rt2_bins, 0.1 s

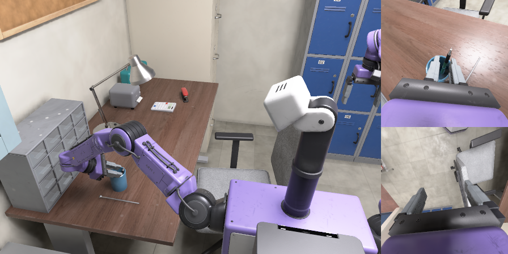R 518 -247 1183, 0 0 -100, 0 100 0, 94. L 362 637 838, 55 -56 -63, -83 -44 -34, 26. Camera -494 156 1670, 82 16 -55, 20 -98 0

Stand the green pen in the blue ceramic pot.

0 128 128 128 128 128 128 0 122 132 133 129 132 126 163
